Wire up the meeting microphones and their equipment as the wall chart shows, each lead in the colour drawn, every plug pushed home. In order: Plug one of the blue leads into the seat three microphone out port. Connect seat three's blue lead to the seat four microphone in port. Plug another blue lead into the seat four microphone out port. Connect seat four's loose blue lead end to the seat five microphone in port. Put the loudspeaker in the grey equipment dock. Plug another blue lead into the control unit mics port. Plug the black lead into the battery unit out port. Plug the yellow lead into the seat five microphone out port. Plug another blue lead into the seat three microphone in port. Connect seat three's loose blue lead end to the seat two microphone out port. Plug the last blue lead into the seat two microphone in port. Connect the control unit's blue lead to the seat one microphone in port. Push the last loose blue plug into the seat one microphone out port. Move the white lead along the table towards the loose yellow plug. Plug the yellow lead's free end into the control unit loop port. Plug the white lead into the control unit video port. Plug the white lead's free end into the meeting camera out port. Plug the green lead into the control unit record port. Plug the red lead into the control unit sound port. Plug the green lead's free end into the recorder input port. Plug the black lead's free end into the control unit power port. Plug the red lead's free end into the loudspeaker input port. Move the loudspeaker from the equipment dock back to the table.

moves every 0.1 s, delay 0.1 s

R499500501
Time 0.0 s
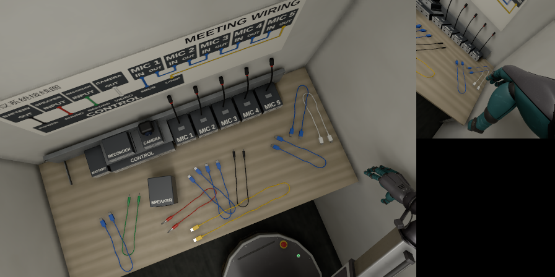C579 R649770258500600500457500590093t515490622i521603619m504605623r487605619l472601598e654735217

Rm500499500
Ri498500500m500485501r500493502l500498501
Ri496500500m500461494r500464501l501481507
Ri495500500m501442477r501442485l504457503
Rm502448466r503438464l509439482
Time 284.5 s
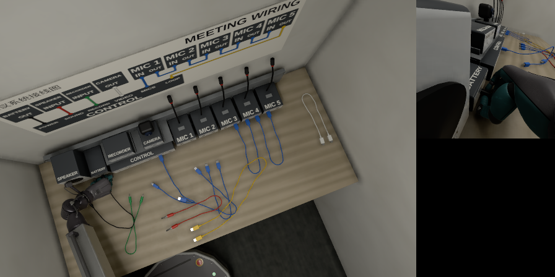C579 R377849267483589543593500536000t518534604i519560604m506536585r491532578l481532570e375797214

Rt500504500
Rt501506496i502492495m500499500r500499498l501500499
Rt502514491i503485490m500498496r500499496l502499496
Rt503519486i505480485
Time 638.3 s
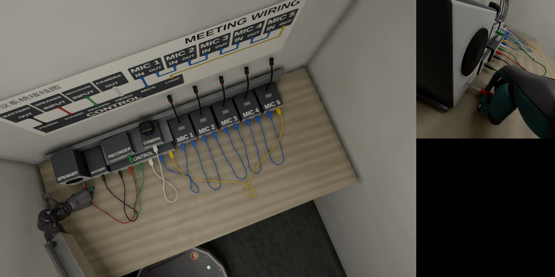C579 R358848252487595530592500540000t519536604i519558603m506533575r492529570l484529562e357793206

R500500504
R499500504
hold
R500500504
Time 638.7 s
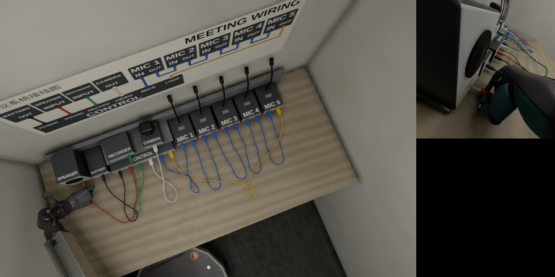C579 R357848253487595530592500540000t518536604i519558603m506533575r492529570l484529562e357793207

R499500505
R499500505
R499500505
R499500505
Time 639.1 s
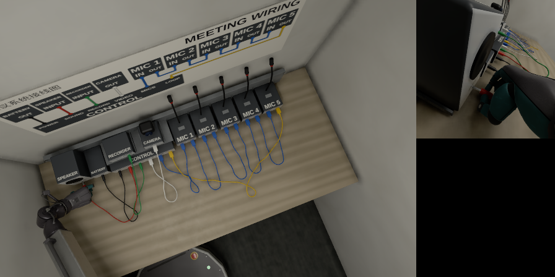C579 R357848254487595530592500540000t518536604i519558603m506533575r492529570l484529562e356794209

R499500506
R499500507
R499500507
R499501507
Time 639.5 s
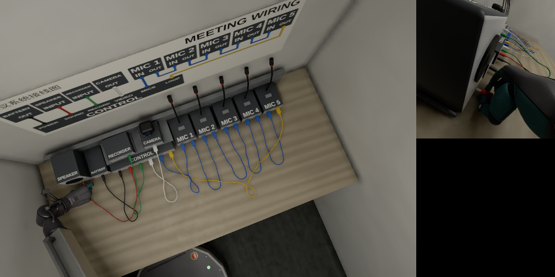C579 R356848256487595530592500540000t518536604i519558603m506533575r492529570l484529562e356794210

R498501507
R498500507
R498501507
R498501507
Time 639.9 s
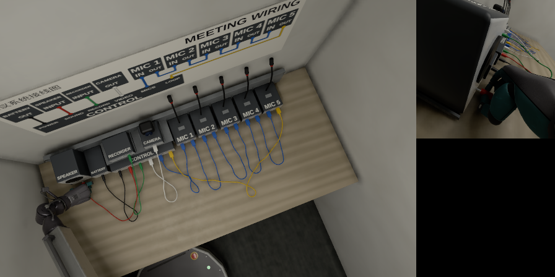C579 R356848258487594530592500540000t518536604i519558603m506533575r492529570l484529562e355794212

R498501508
R498501508
R498501509
R498501508
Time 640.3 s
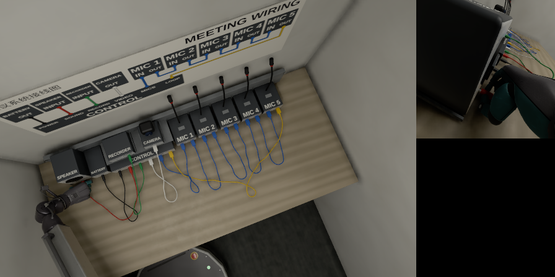C579 R355848260487594530592500540000t518536604i519558603m506533575r492529570l484529562e354794214

R498501508
R499501507
hold
hold
R500501504t502509494i502491495r500500499l500500501
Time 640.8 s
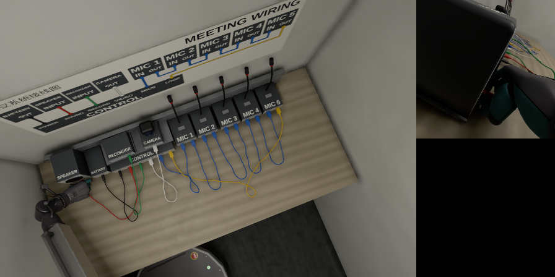C579 R354848261487594530592500540000t517536604i519558603m506533575r492529570l484529562e354794215

R500501503t501500500i501500500r500500499l500500499
R501501503t500499500i500501500r500500499l501500500
R501501502r500500499l501500500
Rt500499500i499500500r499500500l500500501
R501500501t500499499i499501500r499500500
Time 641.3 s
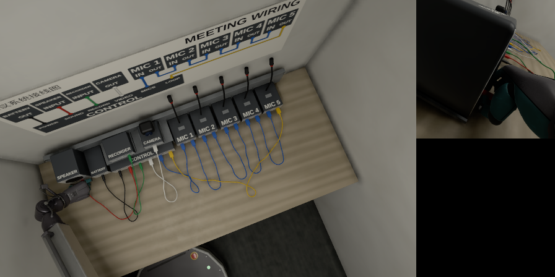C579 R354848261487594530592500540000t517535605i519560604m506533575r492529570l483529561e354794215

R502494499t500495499i499505501m500500501r500500501
R503488496t500492500i499509502m500501503r500501503l500501503
R503483494t501492500i499507501r500502505l500502505
R503482495t500497500m500501503r499502505l500502506
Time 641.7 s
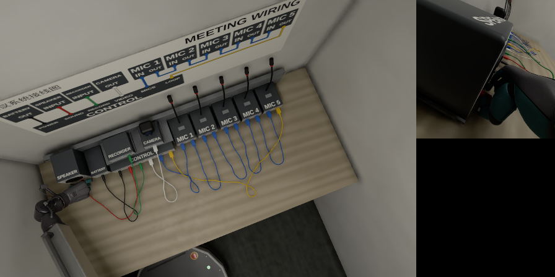C579 R355845260487594530592500540006t517529604i518566605m506533577r492529572l483529563e355790213

R502488497i499500500m500501503r500501503l500501503
Rt500502500i500499500m500501503r500501503l500501502
Rm500501503l500501502
R501500501m500501503l500502503
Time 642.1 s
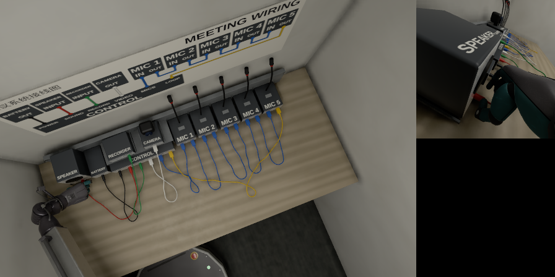C579 R356841258487595530592500540008t517528604i518567605m506534580r492531577l482531568e355787212

R502499499m500501503l500501503
R505494490m500501503
R508489480m500501503
R511485472m500501503
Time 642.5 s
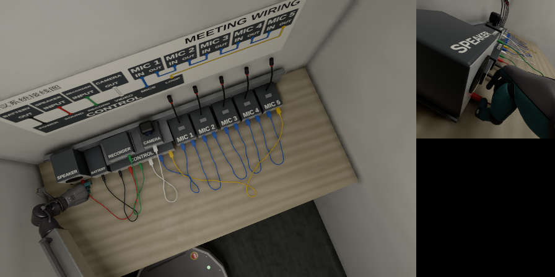C579 R357838254487594530592500540008t517528604i518567605m507535584r492531579l482532570e357785208

R512484470m500501503
R511486474
R508489480
R505494489
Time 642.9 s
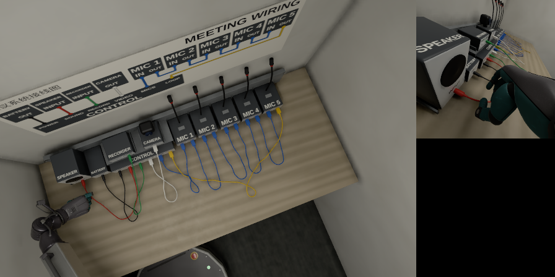C579 R362832243487594530592500540008t517528604i518567605m507536587r492531579l482532570e362780197

hold
hold
R500500501
Ri500501500
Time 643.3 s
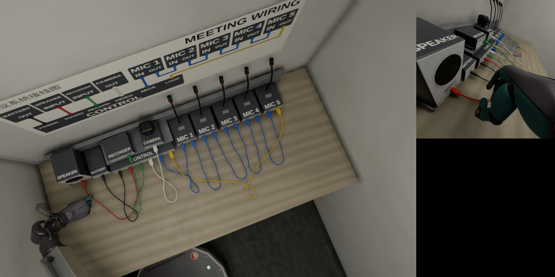C579 R362832242487594530592500540009t517528604i518567605m507536587r492531579l482532570e362779196

Rt501496506i499509504m499504505r500500501
Rt501479516i498526507m498521521r498509515l499501505
Rt501458515i498548500m496558528r495539534l494520526
Rt498444498i500551491m498581514r494575531l488557530
Rt495455488i505537488m499570499r495590505l487584506
